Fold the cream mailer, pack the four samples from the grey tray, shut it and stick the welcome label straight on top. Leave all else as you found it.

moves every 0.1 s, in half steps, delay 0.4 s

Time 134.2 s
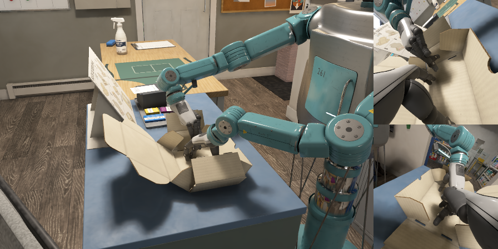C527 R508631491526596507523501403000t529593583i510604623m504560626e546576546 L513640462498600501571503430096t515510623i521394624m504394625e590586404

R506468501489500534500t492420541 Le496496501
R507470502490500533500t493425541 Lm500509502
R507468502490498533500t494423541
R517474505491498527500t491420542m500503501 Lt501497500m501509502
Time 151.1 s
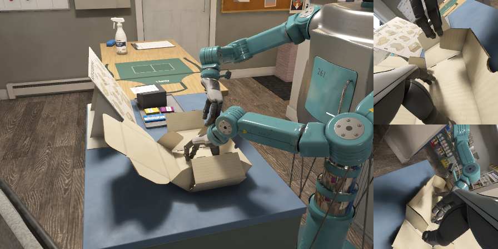C527 R519618497473596492524498403045t515517624i521577626m504577626e556581585 L514640461498600501571503430096t516509622i521394624m504394625e590585403

hold
R497502500t500501500i500498500m500499500
R497516500t500505500i500494500m500494500 Lm500505502
R497532500i500494500
R500540500t500505500i500494500m500494500
R500538500t500504500i500493500m500494500
R500526500t500504500i500493500m500494500
R497514500t500504500i500493500m500494500
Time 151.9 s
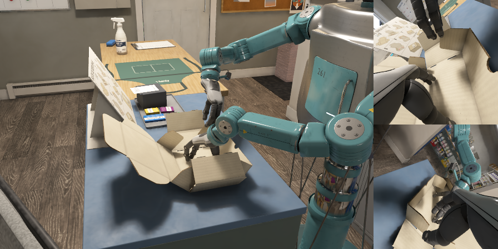C527 R519620497473596492524498403041t515518624i521574626m504575626e557581585 L514640461498600501571503430096t516509622i521394624m504394625e590585403

Rt500504500i500493500m500494500
Rt500504500i500493500m500494500 Lt501498501
Rt500505500i500493499m500494499
Rt500505500i500493499m500494499
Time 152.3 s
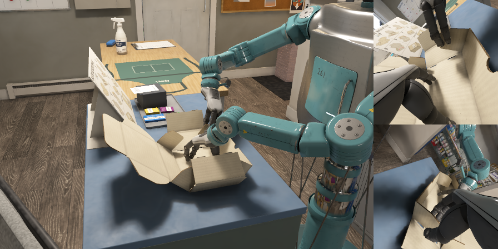C527 R519627497473596492524498403026t515524624i521565626m504566626e558584585 L514639461498600501571503430096t516509622i521394624m504394625e590585403

Rt500505500i500494500m500494500 Lm500504501
Rt500505500i500495500
Rt500505500m500495500
Rt500505500
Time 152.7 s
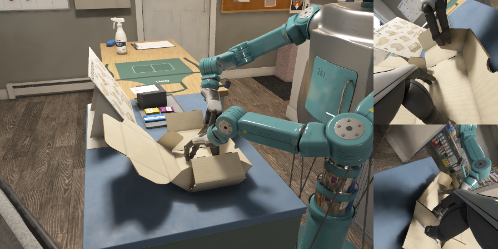C527 R519627497473596492524498403015t515529624i521557626m504559626e558584585 L514639461498600501571503430096t516509623i521394624m504394626e590585403

Rt500504498i499495498m500499499
Rt501511496i499490496m500498498
Rt502518493i498485494m500496497
Rt502519493i498485494m500495498
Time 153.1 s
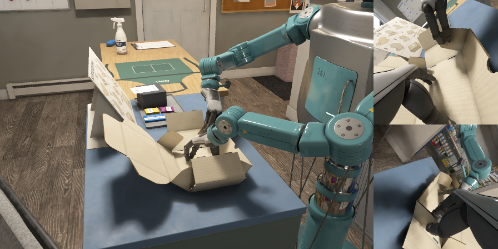C527 R519627497473596492524498403004t516534625i522552626m504553626e558584585 L514639461498600501571502430096t516508623i521394624m504394625e590585403

Ri498483493
R496502498502500499500t502519493
R489504496506500488500
R481508492507500477500t500520492
